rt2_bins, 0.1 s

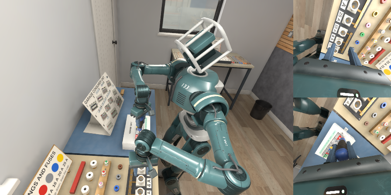R 366 121 235, 0 0 -100, 76 64 0, 29. L 393 377 196, 2 0 -100, 100 -1 2, 42. Base. Camera 473 730 847, -17 -80 -58, -98 17 6

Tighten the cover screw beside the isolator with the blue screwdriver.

0 128 127 128 128 128 172 255 128 128 128 128 128 128 158 128 128 128
